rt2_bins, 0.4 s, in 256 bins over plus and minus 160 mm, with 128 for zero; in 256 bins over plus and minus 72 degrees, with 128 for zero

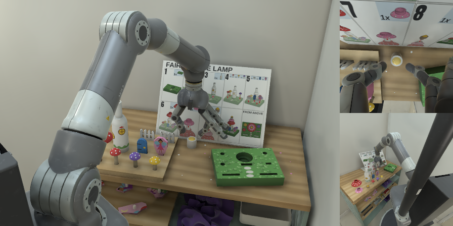R 663 230 77, 0 1 -100, 57 -82 0, 46, tips 0 -36 176, 30 122 159, 0 33 178, -30 122 159. Camera -173 -591 828, 57 65 -50, 75 -66 0

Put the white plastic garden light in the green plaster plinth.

0 129 128 109 127 127 128 178 128 128 128 128 128 128 128 128 128 128 128 128
